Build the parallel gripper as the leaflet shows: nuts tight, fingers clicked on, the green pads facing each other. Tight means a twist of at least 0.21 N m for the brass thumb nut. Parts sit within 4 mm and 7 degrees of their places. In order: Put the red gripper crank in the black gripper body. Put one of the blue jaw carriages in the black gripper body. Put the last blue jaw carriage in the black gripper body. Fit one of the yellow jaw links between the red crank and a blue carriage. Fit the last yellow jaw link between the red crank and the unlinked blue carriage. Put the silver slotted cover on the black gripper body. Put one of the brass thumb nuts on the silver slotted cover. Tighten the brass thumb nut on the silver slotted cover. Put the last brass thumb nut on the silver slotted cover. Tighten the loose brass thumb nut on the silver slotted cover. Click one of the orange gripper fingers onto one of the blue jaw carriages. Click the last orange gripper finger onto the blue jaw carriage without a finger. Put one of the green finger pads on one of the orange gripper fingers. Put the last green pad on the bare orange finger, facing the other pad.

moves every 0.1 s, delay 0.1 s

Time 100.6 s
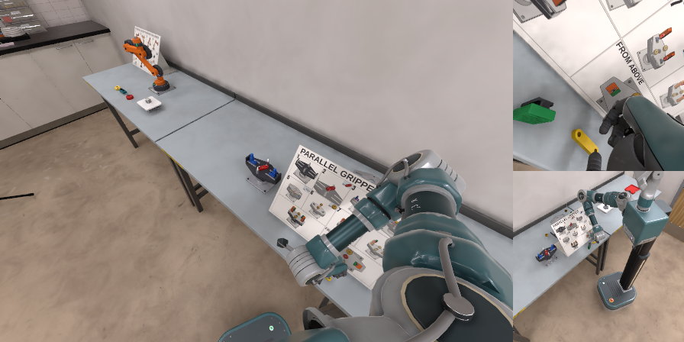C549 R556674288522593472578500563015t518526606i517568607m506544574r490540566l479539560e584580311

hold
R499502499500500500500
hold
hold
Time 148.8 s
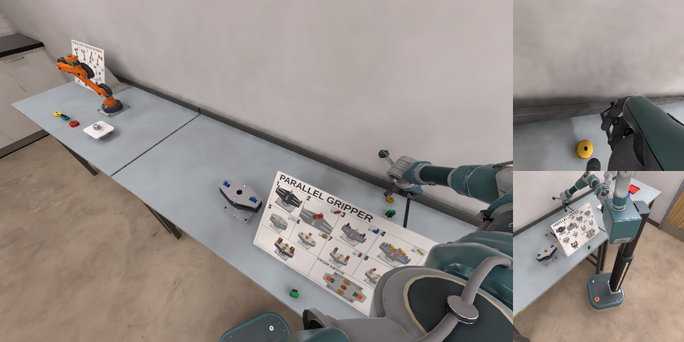C549 R641665357500600500597500523025t517519606i516574608m506544574r490540566l479539560e608562287

Re497506504
hold
hold
hold
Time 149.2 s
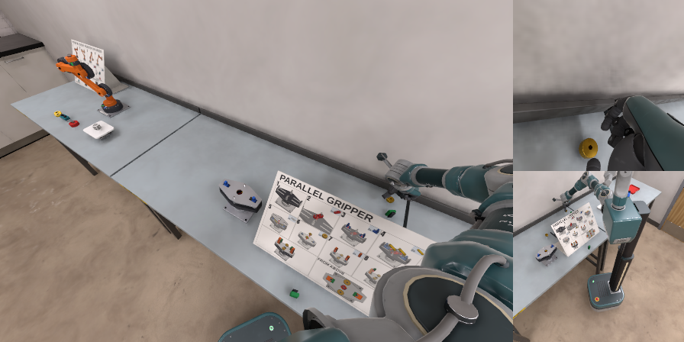C549 R641668357500600500597500523025t517519606i516574608m506544574r490540566l479539560e606563290

hold
hold
R498498499
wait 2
R499499498
hold
R500503497
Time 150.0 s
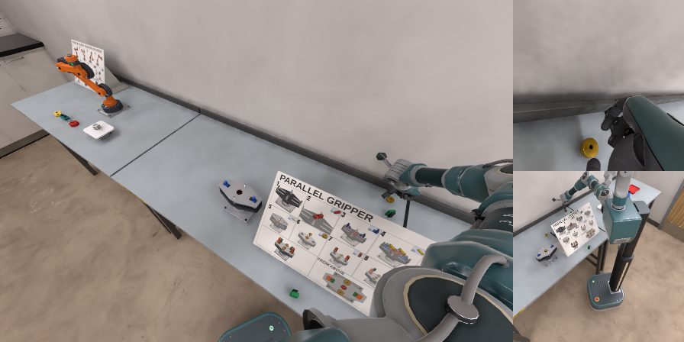C549 R640667357500600500597500523025t517519606i516574608m506544574r490540566l479539560e606563290

R501510497
R502515497
R501517497
R501515497
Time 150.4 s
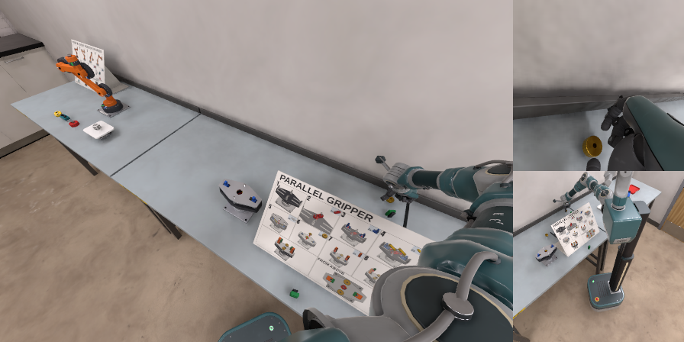C549 R641671357500600500597500523025t517519606i516574608m506544574r490540566l479539560e605565291

R500512497
R499508498
R499503498
hold
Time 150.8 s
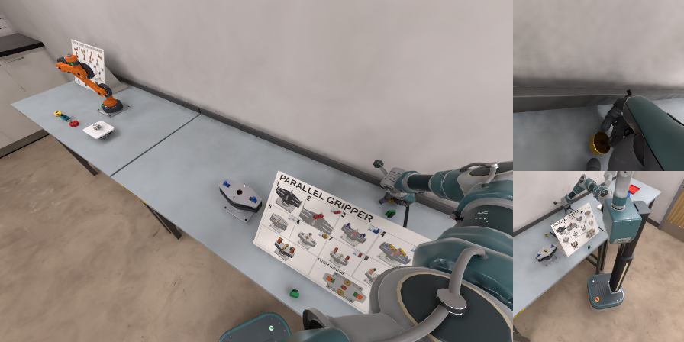C549 R642677356500600500597500523025t517519606i516574608m506544574r490540566l479539560e603568294

R499499498
hold
Rt500504500i500495500
hold
Ri500495500
Rt500502500i500495500
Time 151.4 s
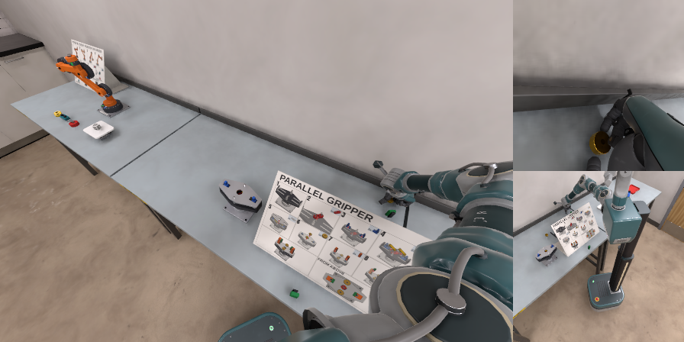C549 R642677356500600500597500523020t517522606i517571608m506544574r490540566l479539560e603569294

Rt501503500i501495500
Ri501495500
Rt501503500i501495500
Rt500500499i500499499
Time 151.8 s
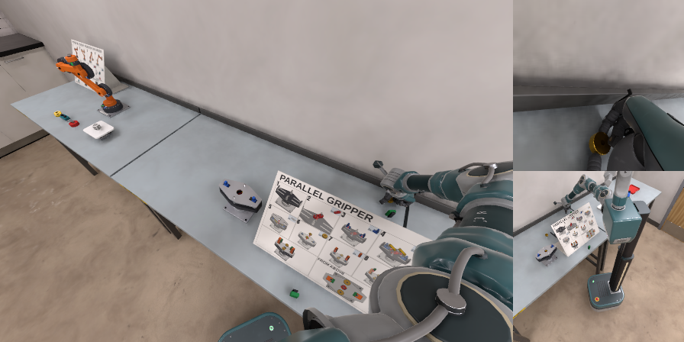C549 R642677356500600500597500523015t517525606i518565608m506544574r490540566l479539560e603569294

Rt499503499i500496498m500500498r500500498l500500499
Rt500507497i501493496m500500497r500500497l500500497
Rt500509497i501492496m500500497r500500497l501500497
Rt501508497i502490496m500500497r500500497
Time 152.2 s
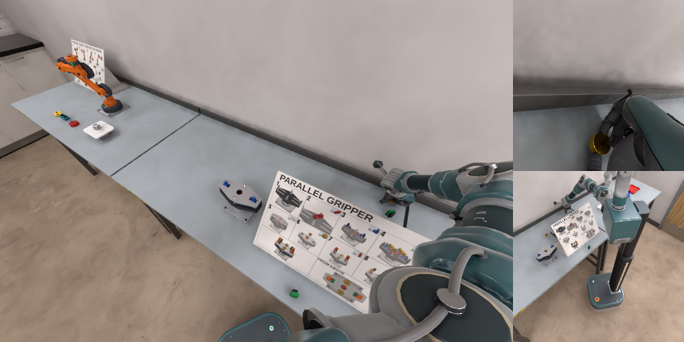C549 R642677356500600500597500523013t517526606i518564608m506544573r490540565l479539559e603569294

Rt501508497m500500497r500500497l501501497
Rm500500497r500500497
Rm500500497r500500497l500500498
R498493499m500500497r500500497l500500498
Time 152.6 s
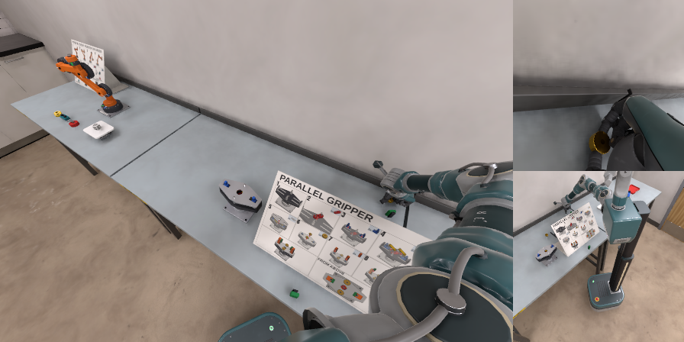C549 R642677356500600500597500523011t518528606i518564608m506544569r490540561l479540555e603569294

R497480499
R486472501500501500500t500507497m500500497r500501498l500501498
R466473505500502501500
R448480509500502501500
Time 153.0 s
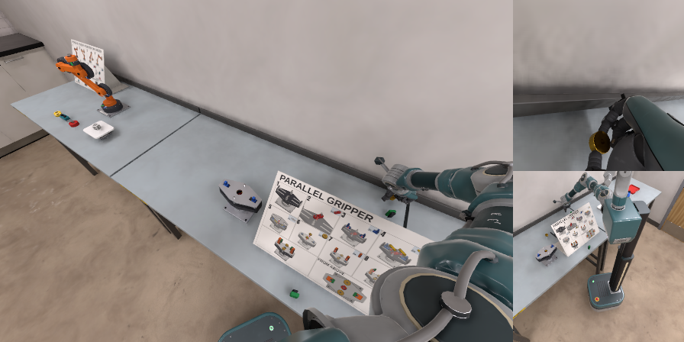C549 R640671356500600500597500522011t518528606i518565608m506544565r491540558l479540552e605565291

R440486510500503500500m500501499r499501499l500501499
R438489510500503500500
R438490510500503500500e487502518
R439490510500503500500r500502499e484502521
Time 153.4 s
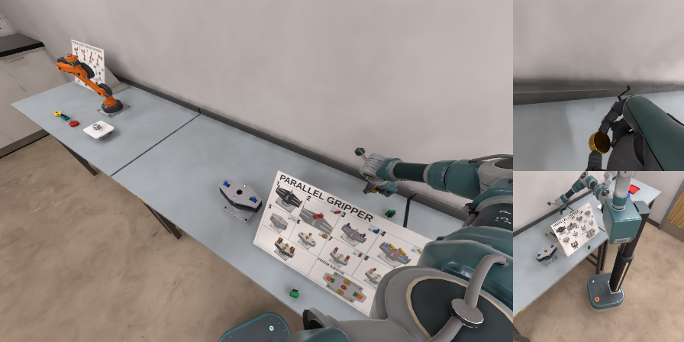C549 R620665361500600500598500519011t518528606i518565608m506545563r490541557l479541551e604564293

R438490510500503500500e480503525
R438491510499503500500
R438490510499503500500
R439491509500503500500
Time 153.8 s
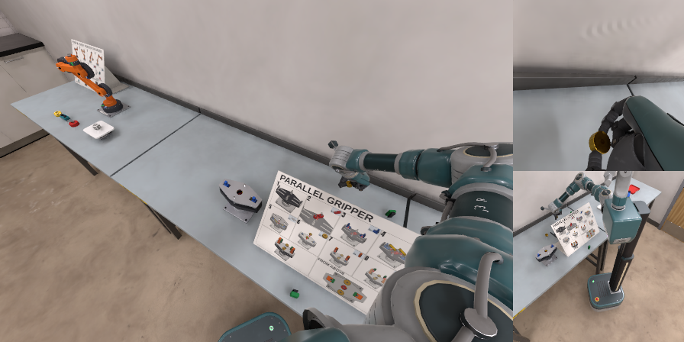C549 R593661367500600500599500515012t518528606i518565608m506545563r490543556l478541551e597564302

R439490510500503500500
R439490509500503500500
R438489509500503501500
R438489506500503500500
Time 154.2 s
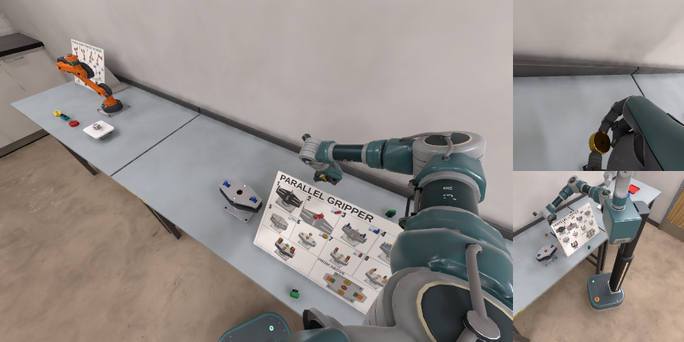C549 R568657371500600500599500510012t518528606i518565608m506545563r490543556l478541551e586567313

R438488504500503500500
R439488500500503500500
R439486497500503500500
R440485492500503500500e460499516
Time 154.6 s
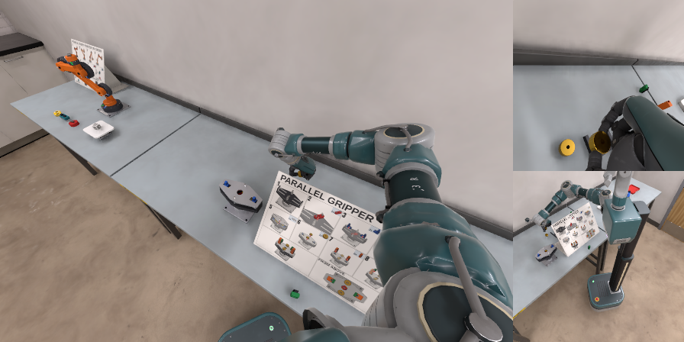C549 R543653374500600500600500506012t518528606i518565608m506545563r490543556l478541551e571569321

R440483488500503500500
R442482483500503500500
R443481479499503500500
R446482478e464491508
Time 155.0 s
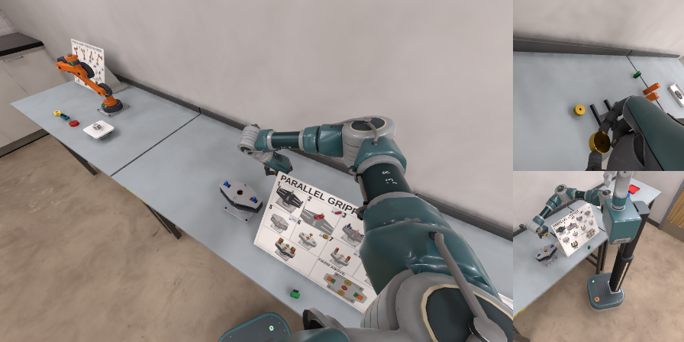C549 R522648371500600500600500502012t518528606i518565608m506545563r490543556l478541551e556569327

R450483478500502501500e460480509
R456487480500503500500e462476506
R462491482e465485503
R472500486e472498501
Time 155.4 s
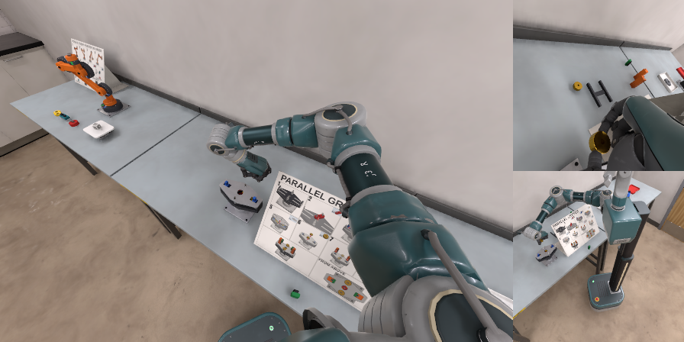C549 R498640363500600501600500498012t518528606i518565608m506545563r490543556l478541551e540562330

R484510492500501500500
R495514496
R499508498
hold
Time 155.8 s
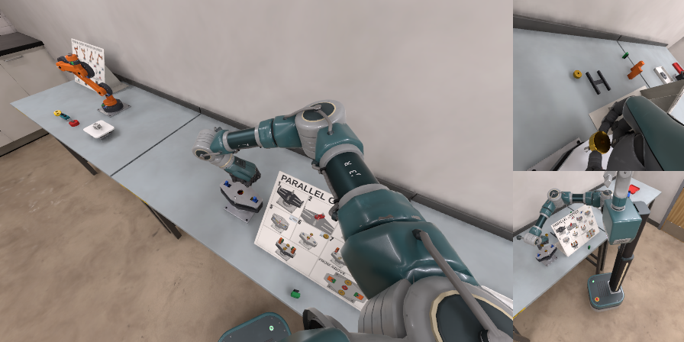C549 R491643360501600500600499497012t518528606i518565608m506545563r490543556l478541551e533563331

hold
hold
R499501499
R498504498
R498505498
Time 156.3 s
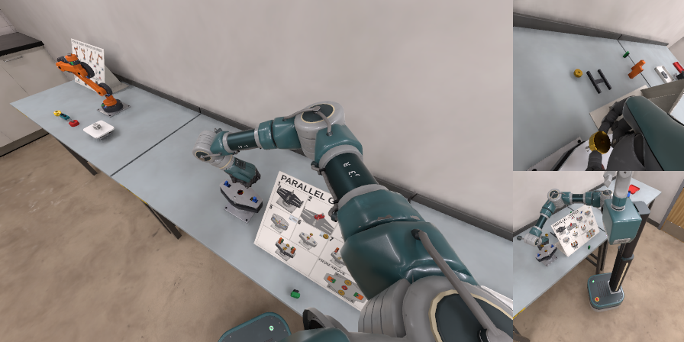C549 R490644359500600500600500497012t518528606i518565608m506545563r490543556l478541551e532564331

R498505498
R499504499
R500504499
R500504499
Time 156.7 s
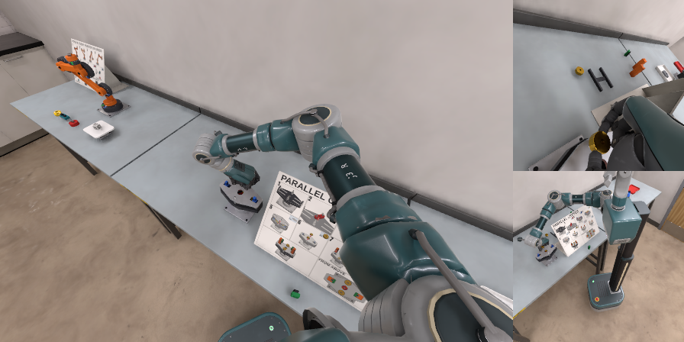C549 R490646359500600500600500497012t518528606i518565608m506545563r490543556l478541551e531565330

R499505498
R499504498
R499504498
R499504498
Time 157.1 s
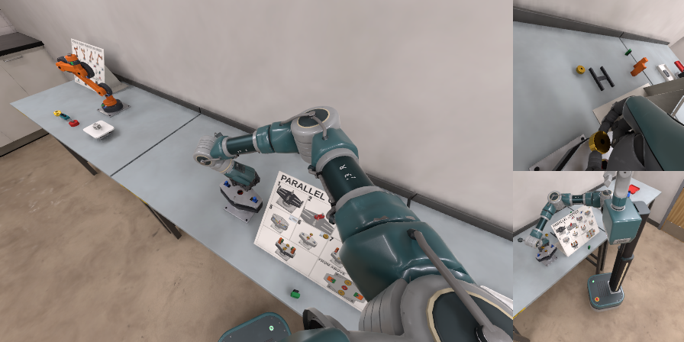C549 R490648359500600500600500497012t518528606i518565608m506545563r490543556l478541551e531566330

R499499499
hold
hold
hold
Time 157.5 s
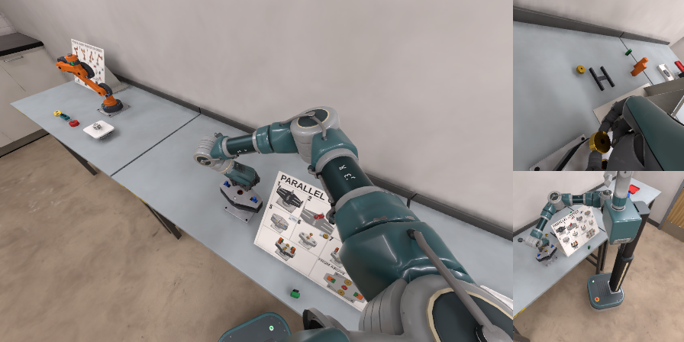C549 R490648359500600500600500497011t518528606i518565608m506545563r490543556l478541551e531566330

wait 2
Rt500506498
R499500498t500503499i501495498
Rt500499500i500500501
Ri500501500
Rt500498500i500501500
Rt500497500i500501499
Ri500502499
hold
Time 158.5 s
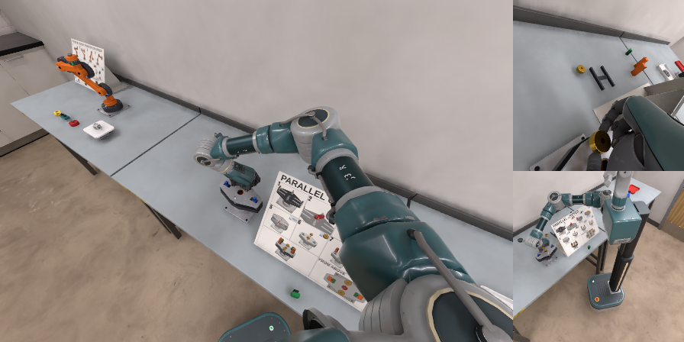C549 R490649359500600500600500497016t518525606i518568608m506545563r490543556l478541551e531566330

hold
Rm500500502r500499501l500499501
Rm500499505r500499502l501497503
R496497497i499500500m500498507r500498506l500498505
R491494494m500499507r500499504
R488494489m500500505l500500502
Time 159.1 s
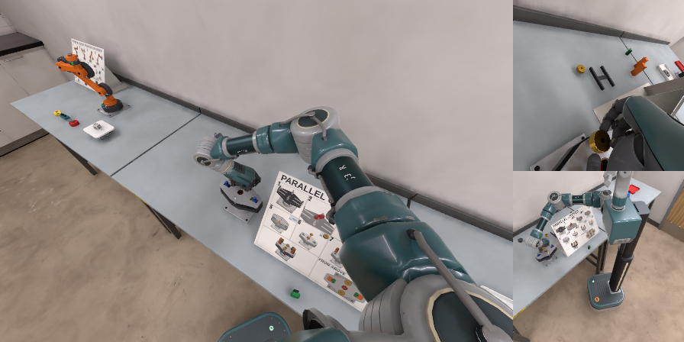C549 R489648359500600500600500497017t518524607i518569607m506544568r490541559l479539554e531566330

R489497484r500500502l501500502
R502498485
R521499491t499501500i500496499r500500502
R524500502i500499500m500500501r500500502l500500502
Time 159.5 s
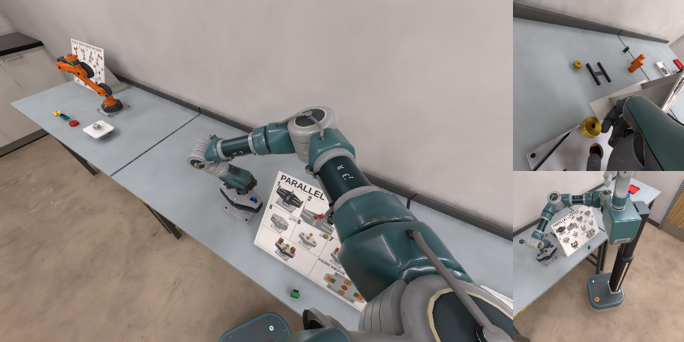C549 R486647355500600500600500497018t518524607i517570608m506544573r490541562l479539557e530566330

R512500511r500500502
R499500517499500500500r500500502
R497500520t503500500l500500501
R501500522t507500500r500499501
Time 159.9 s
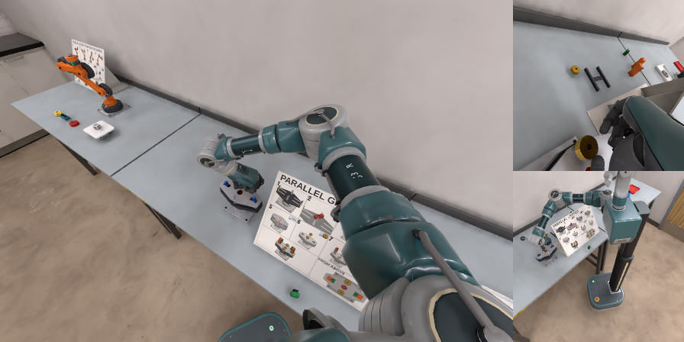C549 R492647357500600499600500497016t511525606i517569608m506544574r490541565l479539559e534565331

R508501522501501500500t508501499
R499501515t506502498
R479500505t502502499
R474498493t499500500
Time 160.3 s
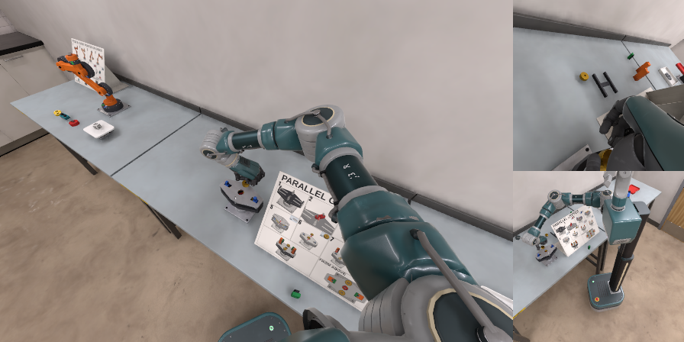C549 R493647365500600500600500496016t519524606i517569608m506544574r490540566l478539559e532566330

R486498485t498500500
R500499481t498500500
R502500477i499500500
R497500472
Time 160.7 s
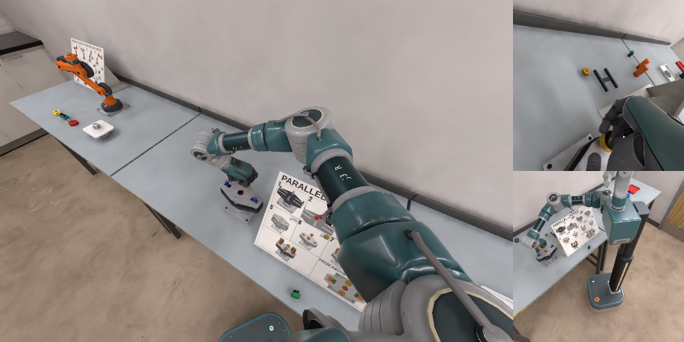C549 R488647362500600501600500497017t518525606i518570608m506544574r490540566l478539559e529566329

R491500475
R502500484i500496499
R521501493i500497499
R526500504i500499500
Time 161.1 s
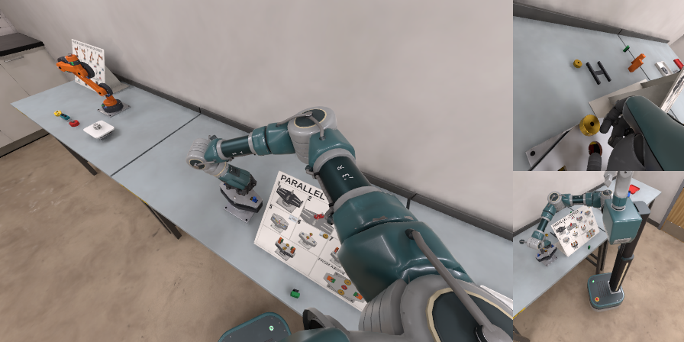C549 R487647354500600500600500497016t517525606i517569608m506544574r490540566l478539559e530566331

R513500512
R499499516i500501500
R497500519
R501500523t506500501
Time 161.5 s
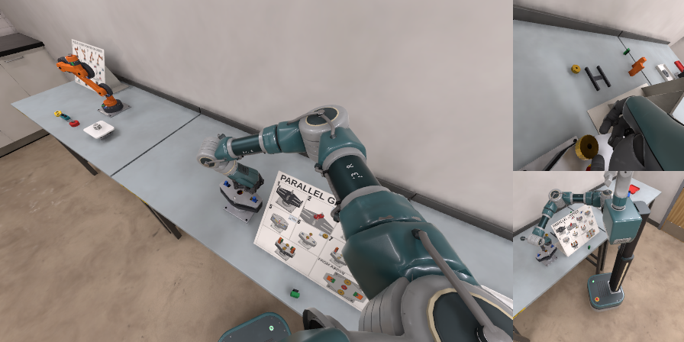C549 R492647357500600499600500497016t512525606i517568608m506544574r490540566l478539559e534566331

R508501523t508501500
R499500515
R479499505
R474498493t499500499
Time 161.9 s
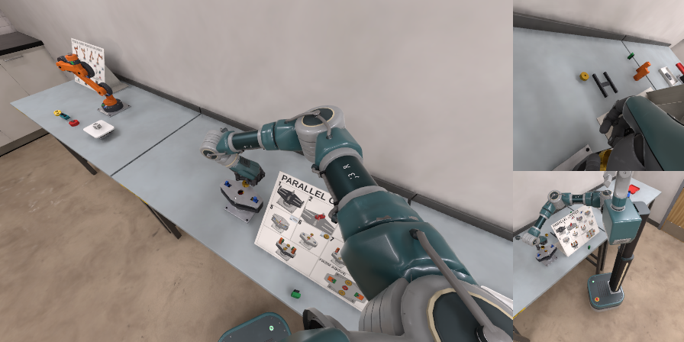C549 R493648365500600500600500496017t519525607i517569608m506544574r490540566l478539559e532566330

R486499485t498500500
R500500481t498500500
R502500477
R497500473
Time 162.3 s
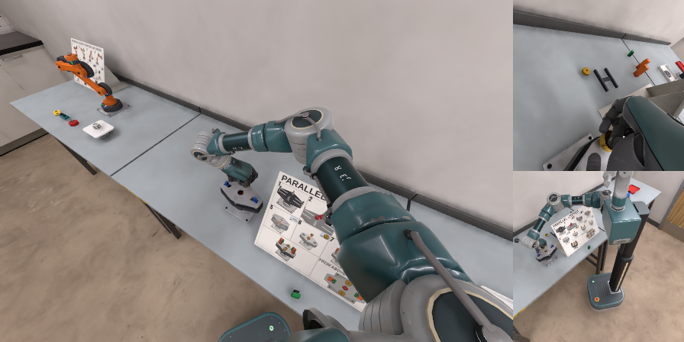C549 R488647362500600501600500497017t518525607i518570608m506544574r490540566l478539559e529566329

R491500476i499496500
R502500484i500495499
R521500493
R526500504i500500499
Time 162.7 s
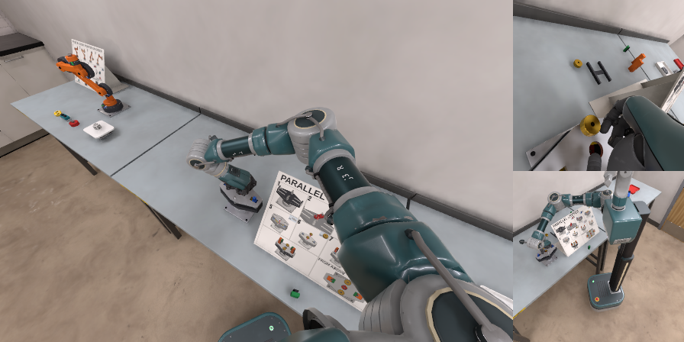C549 R487647354500600500600500497016t517525607i517569608m506544574r490540566l478539559e530567330

R513500511i500501500
R499499516
R496500519
R501500522t506500500
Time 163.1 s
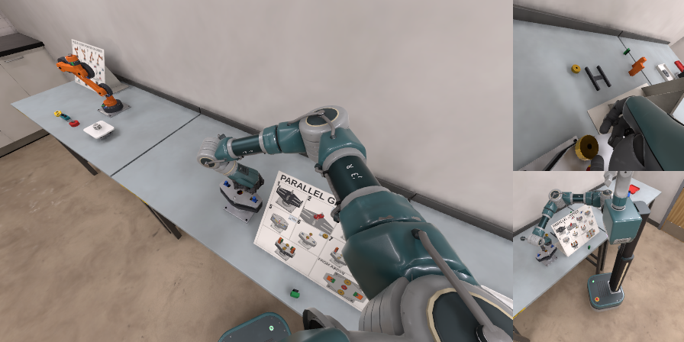C549 R492648356499600500600501497016t513525606i517569607m506544574r490540566l478539559e534566331

R508501522t507501499
R499500515t505502498
R479499505
R474498494t499500500
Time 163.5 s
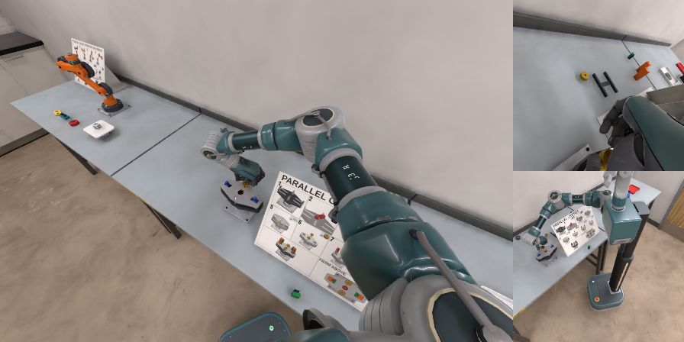C549 R493648365500600500600500496017t519525606i517569608m506544574r490540566l478539559e532566330

R486499485
R500500481
R502500477t499500500
R497500473
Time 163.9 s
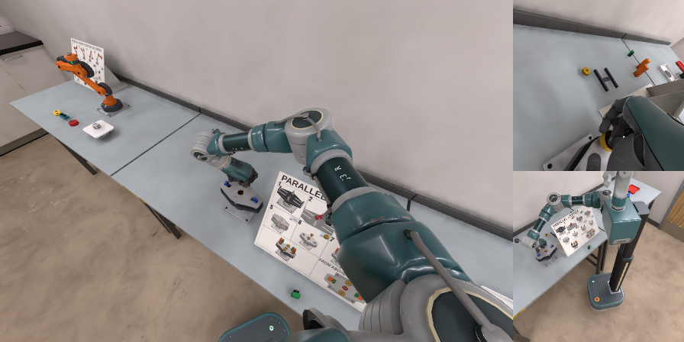C549 R487647363500600501600500497017t518525606i518569608m506544574r490540566l478539559e529567330

R491499475
R502500484i500496499
R521500493i500497499
R526500504i500499500
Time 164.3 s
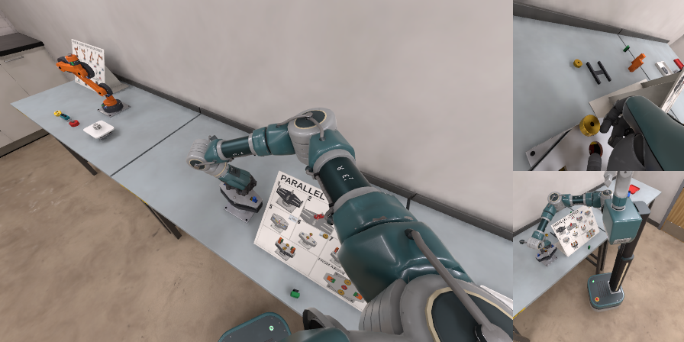C549 R486647355500600500600500497017t517525606i517570608m506544574r490540566l478539559e530567330

R512499511
R499500516i500501500
R497500519
R502500522t506500500
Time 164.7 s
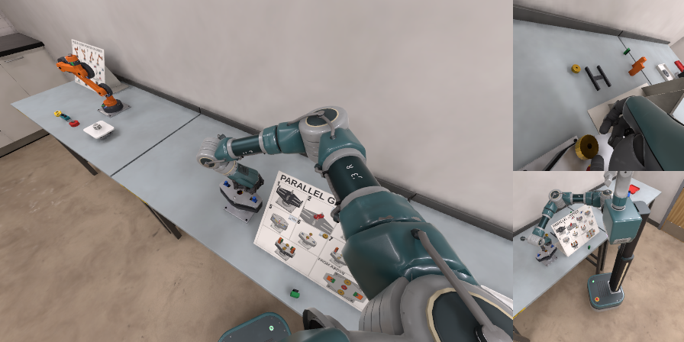C549 R492648357499600499600501497016t512525606i517569608m506544574r490540566l478539559e534566331

R508501522t507501499
R499501515t505502499
R479500506t502502499
R474498494t499501500
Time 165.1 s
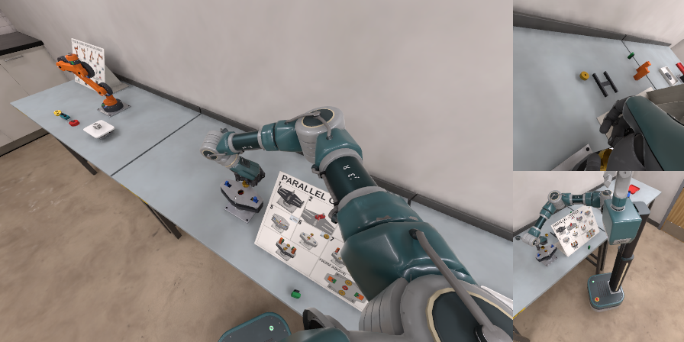C549 R493648365500600500600500496017t519524606i517569607m506544574r490540566l478539559e533566330

R486498485t498500500
R500499481
R502500477
R497500473i499498500
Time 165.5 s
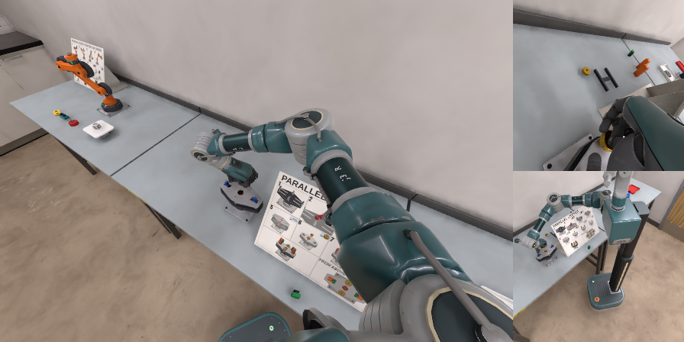C549 R488648362500600500600500497017t517525606i518571608m506544574r490540566l478539559e529567329

R491499476
R502499485i500495499
R521500493
R526501503i500499500
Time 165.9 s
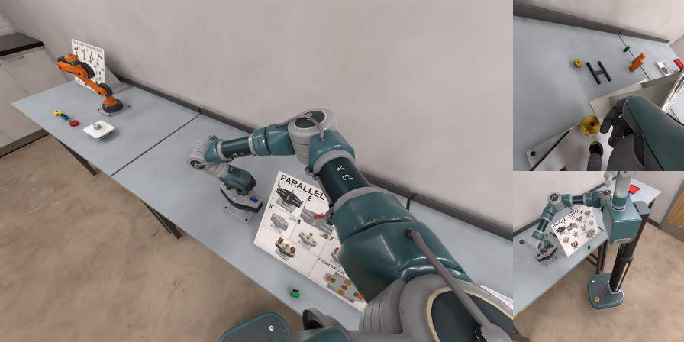C549 R487648354500600500600500497016t517525606i517569608m506544574r490540566l478539559e531567330

R512500511i500501500
R499499516
R496499520
R501500523t506500500
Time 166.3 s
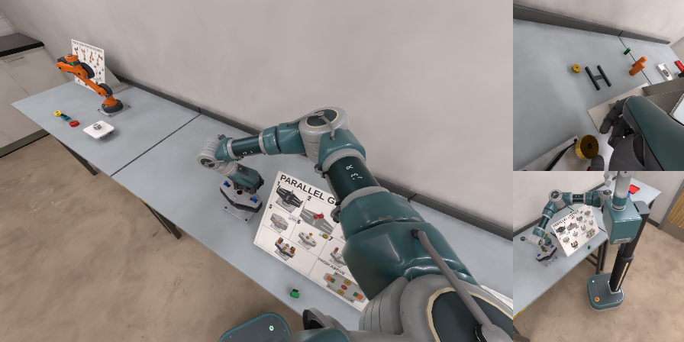C549 R492648356499600499600501497016t513525606i517568607m506544574r490540566l478539559e534566331

R508501522t507501499
R510500514t505502499
R505499504
Rt499500500
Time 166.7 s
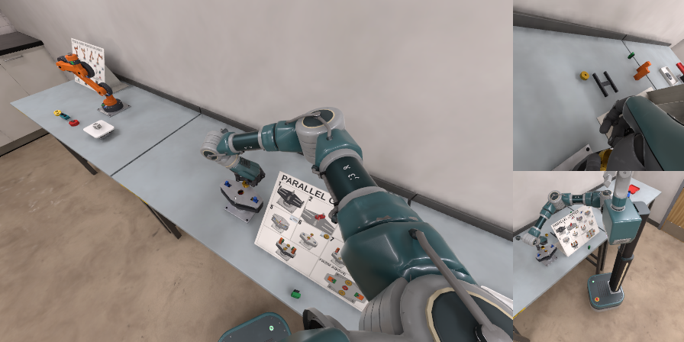C549 R494648364500600500600500497017t519525606i517569607m506544574r490540566l478539559e534566330

Rt498500500
hold
hold
hold
